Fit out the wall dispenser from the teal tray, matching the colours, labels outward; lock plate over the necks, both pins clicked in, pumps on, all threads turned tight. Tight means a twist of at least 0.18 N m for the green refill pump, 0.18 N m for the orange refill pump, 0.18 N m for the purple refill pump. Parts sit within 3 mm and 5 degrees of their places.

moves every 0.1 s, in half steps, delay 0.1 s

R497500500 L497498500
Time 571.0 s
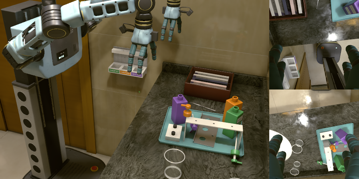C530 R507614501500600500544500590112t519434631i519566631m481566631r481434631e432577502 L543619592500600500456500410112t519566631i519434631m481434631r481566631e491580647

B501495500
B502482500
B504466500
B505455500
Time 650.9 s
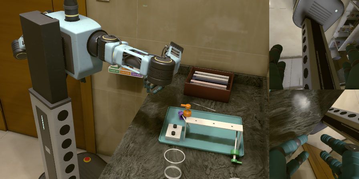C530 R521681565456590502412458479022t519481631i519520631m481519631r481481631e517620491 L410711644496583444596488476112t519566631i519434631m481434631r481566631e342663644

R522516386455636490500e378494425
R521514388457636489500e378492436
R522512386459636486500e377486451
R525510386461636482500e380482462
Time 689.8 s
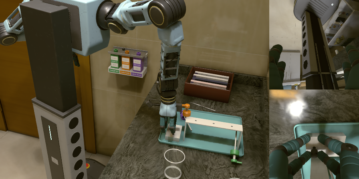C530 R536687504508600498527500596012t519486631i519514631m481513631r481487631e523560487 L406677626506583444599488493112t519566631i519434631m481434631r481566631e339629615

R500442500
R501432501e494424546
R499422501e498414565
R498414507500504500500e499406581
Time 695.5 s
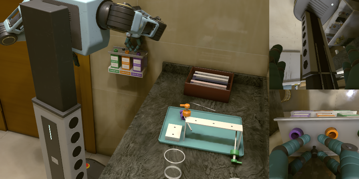C530 R500670669500600508405498532009t519487631i519512631m481514631r481486631e523613591 L406677627506583444599488493112t519566631i519434631m481434631r481566631e339629614

Rt500518490i500473484m500470483r500529483
Rt500512494i500481489m500473486r500527486
R500500497t500505498i500491496m500481492r500518492
Rt500497501i500502501m500491497r500508497
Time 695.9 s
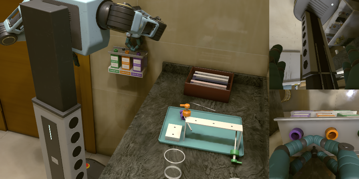C530 R500670669500600508405498532000t519493628i519504627m481513631r481487631e523613591 L406677627506583444599488493112t519566631i519434631m481434631r481566631e339629614

R500502497t500495502i500506502m500496499r500504499
R500502497t500496502i500505502m500500501r500500501
R500504497t500501500i500499500m500498499r500502499
R500504497t500499500i500501501m500499500r500501500
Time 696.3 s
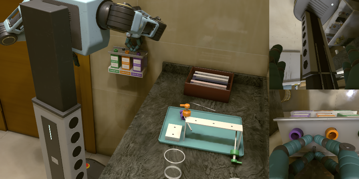C530 R500670669500600508405498532004t519489630i519509629m481508630r481492629e523613591 L406677627506583444599488493112t519566631i519434631m481434631r481566631e339629614

R500504497t500504498i500493497m500492496r500508497
R500504497t500497502i500505502m500504502r500495502
R500504497m500505502
R500504497t500497502i500506503
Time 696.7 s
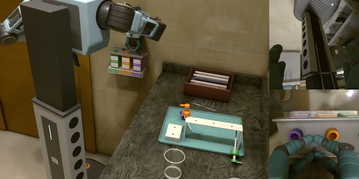C530 R500671669500600508405498532005t519489631i519509630m481509630r481491630e522613591 L406677627506583444599488493112t519566631i519434631m481434631r481566631e339629614

R500504497
R500504497
R500504497
R500504497
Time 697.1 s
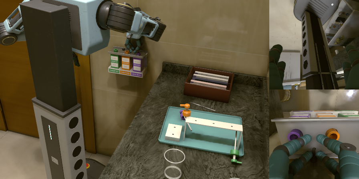C530 R500672669500600508405498532008t519488631i519512631m481512631r481488631e522614591 L406677627506583444599488493112t519566631i519434631m481434631r481566631e339629614

R500504497
hold
hold
hold
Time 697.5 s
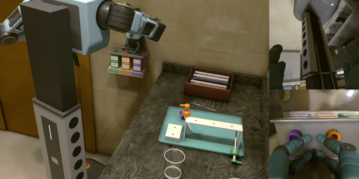C530 R500673669500600508405498532008t519488631i519512631m481512631r481488631e522614591 L406677627506583444599488493112t519566631i519434631m481434631r481566631e339629614

hold
R500490497
R500480497
R500472497
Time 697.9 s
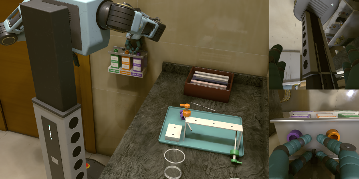C530 R500671669500600508405498532008t519488631i519512631m481512631r481488631e522613591 L406677627506583444599488493112t519566631i519434631m481434631r481566631e339629614

R502470496
R502470496
R502470496501500499500
R502474496504500496500
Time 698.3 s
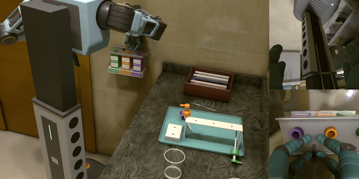C530 R500667669501600509405498532008t519488631i519512631m481512631r481488631e523612591 L406677627506583444599488493112t519566631i519434631m481434631r481566631e339629614

R500478494507500493500
hold
R500492494504500496500
hold
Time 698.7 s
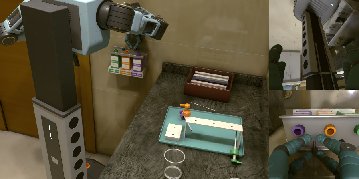C530 R500665668504599512405500532008t519488631i519512631m481512631r481488631e525611590 L406677627506583444599488493112t519566631i519434631m481434631r481566631e339629614

hold
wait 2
Rt500492500i500508500m500508500r500492500
hold
Rm500507500r500493500
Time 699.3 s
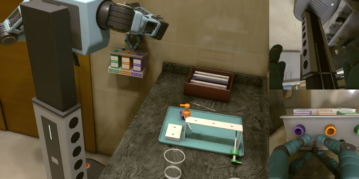C530 R500665668504599512405500532019t519482631i519517631m481516631r481483631e525611590 L406677627506583444599488493112t519566631i519434631m481434631r481566631e339629614

hold
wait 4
R501500499
R501502501
R503504506
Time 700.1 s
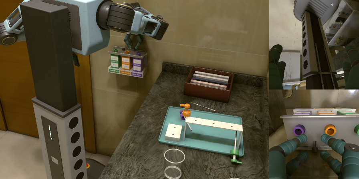C530 R500665668504599512405500532024t519480631i519520631m481520631r481480631e525611590 L406677627506583444599488493112t519566631i519434631m481434631r481566631e339629614

R504506507
R503506509
R504506507
R503506509
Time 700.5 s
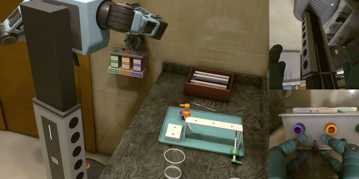C530 R500666670504599511405500532024t519480631i519520631m481520631r481480631e524611591 L406677627506583444599488493112t519566631i519434631m481434631r481566631e339629614

R504506507
R505506509
R505506509
R504508507
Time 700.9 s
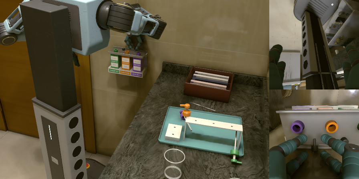C530 R501667671504599512405500532024t519480631i519520631m481520631r481480631e522611592 L406677627506583444599488493112t519566631i519434631m481434631r481566631e339629614

R501508504
R500510500
R501512499
R501514499
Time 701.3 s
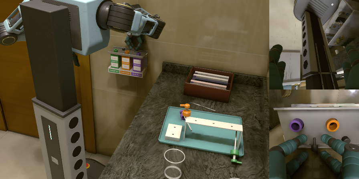C530 R501668672504599512405500532024t519480631i519520631m481520631r481480631e521611593 L406677626506583444599488493112t519566631i519434631m481434631r481566631e339629614

R501514499
R501512499m500501500
R501512499
R501512499
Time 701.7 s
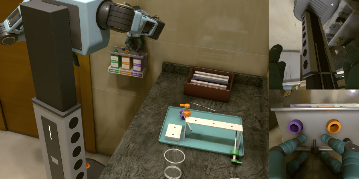C530 R501670672504599512405500532024t519480631i519520631m481520631r481480631e521612593 L406677627506583444599488493112t519566631i519434631m481434631r481566631e339629614

R500498497r500499501
hold
hold
hold
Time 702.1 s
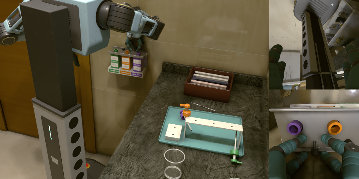C530 R501671672504599512405500532024t519480631i519520631m481520631r481480631e521612593 L406677627506583444599488493112t519566631i519434631m481434631r481566631e339629614

hold
hold
R501498499t500505500i500495500m500496500r500506499
Rm500495500
Rt500505500i500495500r500507499
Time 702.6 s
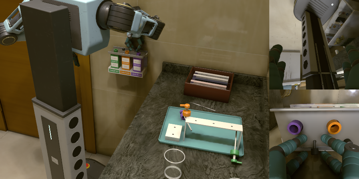C530 R501671672504599512405500532018t519483631i519517631m481519631r481482631e521612593 L406677627506583444599488493112t519566631i519434631m481434631r481566631e339629614

Rt500503500i500496500m500495500
Rt500504499i500495498m500495498r500506498
Rt500506498i500491497m500491497r500509497
Rt500501500i500499500m500498500r500501500
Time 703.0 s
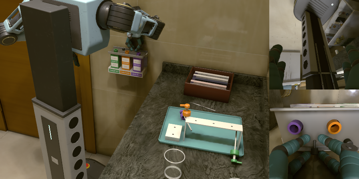C530 R501670672504599512405500532010t519487631i519513630m481515631r481486631e521612593 L406677627506583444599488493112t519566631i519434631m481434631r481566631e339629614

Rt500498501i500502501m500498501
Rt500497501
Rr500501500
hold
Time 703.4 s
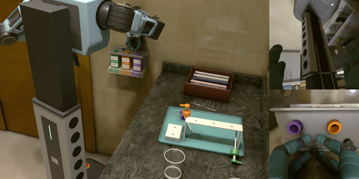C530 R501670672504599512405500532010t519487631i519513631m481514632r481486631e521612593 L406677627506583444599488493112t519566631i519434631m481434631r481566631e339629614

Rm500498499
Rr500502500
Rm500497499
R500500497
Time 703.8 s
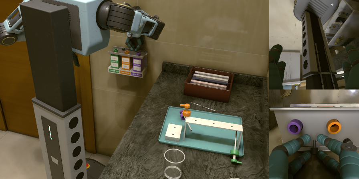C530 R501670672504599512405500532011t519487631i519513631m481514632r481486631e521612593 L406677627506583444599488493112t519566631i519434631m481434631r481566631e339629614

R500502494
R499504490m500497499
R498504486r500503499
R495504483
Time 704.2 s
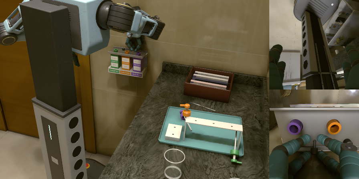C530 R501671672504599512405500532011t519487631i519513631m481513631r481486632e522612592 L406677627506583444599488493112t519566631i519434631m481434631r481566631e339629614

R494500481
R495498483m500498499
R495498483
R496498484m500501500r500499500
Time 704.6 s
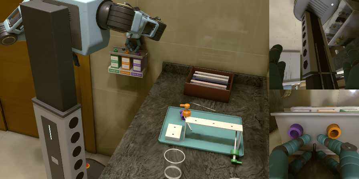C530 R500671670504599512405500532011t519487631i519513631m481512631r481488631e523613590 L406677627506583444599488493112t519566631i519434631m481434631r481566631e339629614

hold
Rm500502501
hold
hold
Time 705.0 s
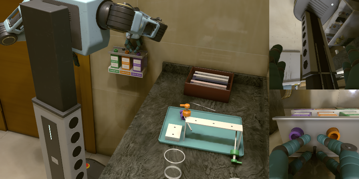C530 R500671668504599512405500532011t519487631i519513631m481513631r481487631e524614590 L406677627506583444599488493112t519566631i519434631m481434631r481566631e339629614

Rt500501500i500499500m500499500r500501500
Rt500503499i500496499m500495499r500504499
Rt500508497i500488495m500487495r500512495
Rt500503499i500495498m500494498r500505498
Rt500498501i500502501m500503501r500497501
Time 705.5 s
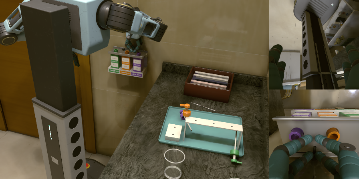C530 R500671668504599512405500532000t519492629i519506628m481506629r481493629e524614590 L406677627506583444599488493112t519566631i519434631m481434631r481566631e339629614

Ri500506503r500495502
hold
hold
hold
R499500496
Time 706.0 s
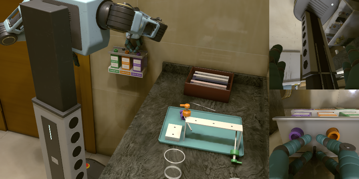C530 R500671668504599512405500532008t519488631i519512631m481511631r481488631e524614590 L406677627506583444599488493112t519566631i519434631m481434631r481566631e339629614

hold
R499502496
R500504497
hold
R500504497
R500504497
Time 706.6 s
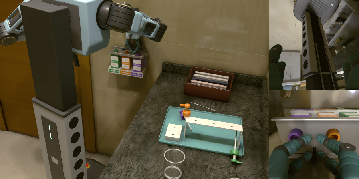C530 R500672668504599512405500532008t519488631i519512631m481511631r481488631e524614590 L406677627506583444599488493112t519566631i519434631m481434631r481566631e339629614

R500504497
R500504497
R500504497
R500504497
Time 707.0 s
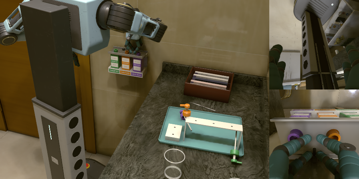C530 R500673668504599512405500532008t519488631i519512631m481511631r481488631e524614590 L406677627506583444599488493112t519566631i519434631m481434631r481566631e339629614

hold
R500502497
hold
hold
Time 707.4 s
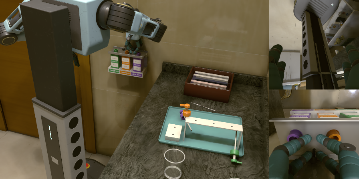C530 R500673668504599512405500532008t519488631i519512631m481511631r481488631e523614590 L406677627506583444599488493112t519566631i519434631m481434631r481566631e339629614

R500494497
R500488497
R500482497
R502478496
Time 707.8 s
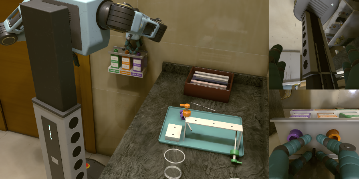C530 R500671668504599512405500532008t519488631i519512631m481511631r481488631e524614590 L406677627506583444599488493112t519566631i519434631m481434631r481566631e339629614

R502476496
R502476496
hold
R500490497
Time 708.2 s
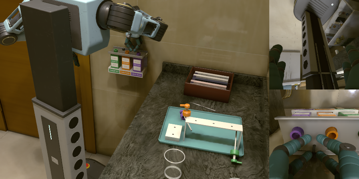C530 R500668668504599512405500532008t519488631i519512631m481511631r481488631e524613590 L406677627506583444599488493112t519566631i519434631m481434631r481566631e339629614

hold
hold
hold
Rt500494500i500506500m500507500r500494500
Ri500507500r500493500
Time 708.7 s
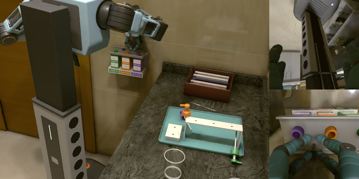C530 R500668668504599512405500532013t519485631i519514631m481514631r481486631e524613590 L406677627506583444599488493112t519566631i519434631m481434631r481566631e339629614

Rt500495500
hold
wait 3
R501502499
R503506503
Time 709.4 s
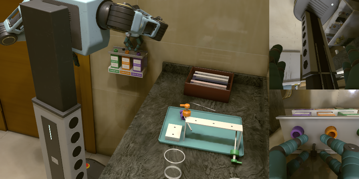C530 R500668668504599512405500532021t519482631i519519631m481518631r481481631e524613590 L406677627506583444599488493112t519566631i519434631m481434631r481566631e339629614

R505508506
R505510506
R505510506
R504510507
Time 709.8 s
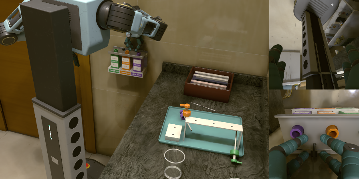C530 R500670669504599512405500532021t519482631i519519631m481518631r481481631e523613591 L406677627506583444599488493112t519566631i519434631m481434631r481566631e339629614

R504510507
R503508506501502499500
R504508504
R503508503
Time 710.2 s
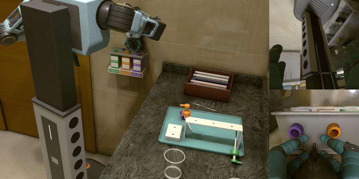C530 R501671671504599512406500533021t519482631i519519631m481518631r481481631e522613591 L406677627506583444599488493112t519566631i519434631m481434631r481566631e339629614

R503506503
R503506500
R501504499
R501504499t500499500
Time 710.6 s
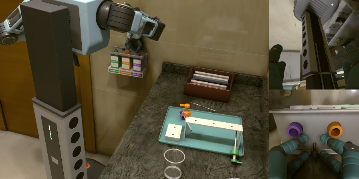C530 R501672672504599512406500533020t519482631i519519631m481518631r481481631e521613592 L406677627506583444599488493112t519566631i519434631m481434631r481566631e339629614

hold
hold
Rt500498501
hold
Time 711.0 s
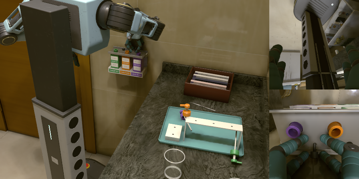C530 R501673672504599512406500533020t518482631i519518631m481518631r481481631e521613592 L406677627506583444599488493112t519566631i519434631m481434631r481566631e339629614

Rm500501500
Rt500498501
hold
hold
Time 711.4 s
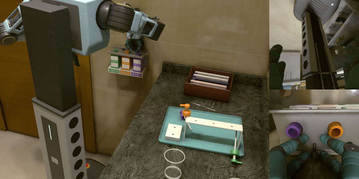C530 R501673672504599512406500533020t518482631i519518631m481518631r481481631e521613592 L406677627506583444599488493112t519566631i519434631m481434631r481566631e339629614

Rt500497500
Rm500501501
hold
Rt501497501
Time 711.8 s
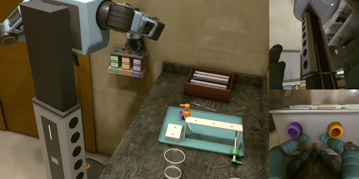C530 R501673672504599512406500533021t518482631i519518631m481518631r481481631e521613592 L406677627506583444599488493112t519566631i519434631m481434631r481566631e339629614

hold
Rt501498501m500500501
R500502497t500504499i500493498m500493498r500506498
R500504497t500509497i500485495m500485494r500514495
